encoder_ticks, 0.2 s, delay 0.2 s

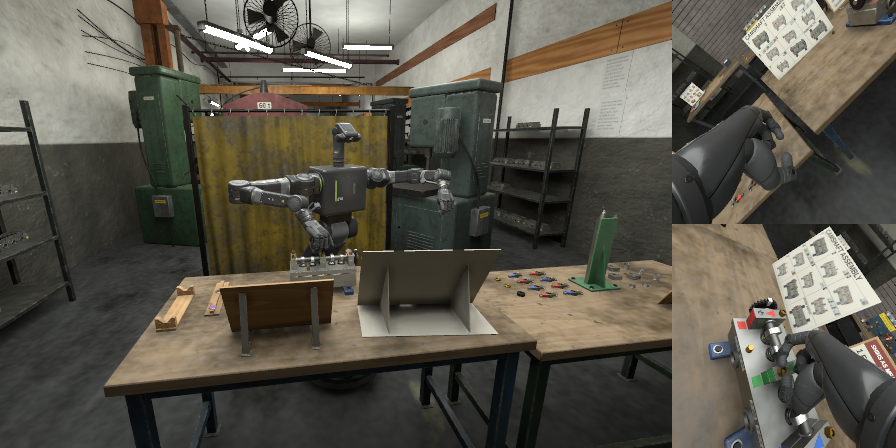R joints 76 91 -80 127 73 -49 21, 384 -341 141, 0 0 -100, 94 34 0, 0, tips 10 35 107, 26 55 108, 7 45 69, -10 42 61, -22 40 55. L joints 43 88 -34 113 103 -57 -19, 412 360 204, 5 -5 -100, -77 63 -7, 12, tips 17 -28 107, 18 -66 108, 6 -43 74, -10 -40 66, -22 -39 60. Torso joints 288. Base. Camera 1452 -964 590, -81 53 -26, 55 84 -1
2907,3085,1141,3494,2882,1487,2291,0,10,35,107,26,55,108,7,45,69,-10,42,61,-22,40,55,2533,3051,1656,3331,3222,1403,1836,12,17,-28,107,18,-66,108,6,-43,74,-10,-40,66,-22,-39,60,288,0,0,2048

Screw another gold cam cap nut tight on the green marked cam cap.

2907,3084,1140,3495,2880,1487,2294,0,18,42,103,21,49,104,7,45,68,-10,42,61,-21,40,55,2533,3051,1656,3331,3223,1403,1836,12,17,-28,107,18,-66,108,6,-44,73,-10,-40,66,-22,-39,60,288,0,0,2048
